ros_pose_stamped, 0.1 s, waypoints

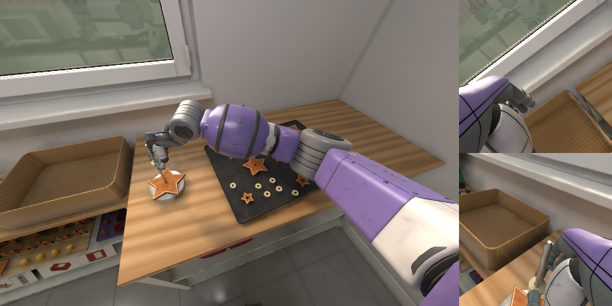R 468 182 135, -24 33 -91, 81 59 0, 8, tips 18 30 107, 18 62 108, 7 44 67, -10 42 59. L 440 447 346, 0 -1 -100, -99 -17 0, 96, tips 15 12 123, 21 -106 124, 4 -106 125, -13 -107 122. Base. Camera 142 -10 508, 68 -9 -73, -13 -99 0
right_pose: {position: {x: 0.4684, y: 0.1815, z: 0.1347}, orientation: {x: -0.443, y: -0.872, z: -0.095, w: 0.186}}
right_gripper: {position: 0.0080}
right_thumb: {thumb_x: 0.0179, thumb_y: 0.0299, thumb_z: 0.1065}
right_index: {index_x: 0.0178, index_y: 0.0618, index_z: 0.1080}
right_middle: {middle_x: 0.0066, middle_y: 0.0440, middle_z: 0.0665}
right_ring: {ring_x: -0.0101, ring_y: 0.0420, ring_z: 0.0591}
left_pose: {position: {x: 0.4405, y: 0.4473, z: 0.3455}, orientation: {x: 0.765, y: -0.643, z: 0.002, w: 0.001}}
left_gripper: {position: 0.0960}
left_thumb: {thumb_x: 0.0151, thumb_y: 0.0120, thumb_z: 0.1231}
left_index: {index_x: 0.0211, index_y: -0.1057, index_z: 0.1242}
left_middle: {middle_x: 0.0040, middle_y: -0.1062, middle_z: 0.1253}
left_ring: {ring_x: -0.0125, ring_y: -0.1069, ring_z: 0.1215}
base: {forward: 0.0000, left: 0.0000, turn_left: 0.000}

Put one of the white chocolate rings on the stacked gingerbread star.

right_pose: {position: {x: 0.4683, y: 0.1814, z: 0.0712}, orientation: {x: -0.444, y: -0.871, z: -0.096, w: 0.186}}
right_gripper: {position: 0.0053}
right_thumb: {thumb_x: 0.0171, thumb_y: 0.0310, thumb_z: 0.1058}
right_index: {index_x: 0.0191, index_y: 0.0573, index_z: 0.1059}
right_middle: {middle_x: 0.0066, middle_y: 0.0440, middle_z: 0.0666}
right_ring: {ring_x: -0.0101, ring_y: 0.0418, ring_z: 0.0582}
left_pose: {position: {x: 0.4403, y: 0.4476, z: 0.3451}, orientation: {x: 0.765, y: -0.643, z: 0.002, w: 0.002}}
base: {forward: -0.0004, left: -0.0001, turn_left: 0.000}
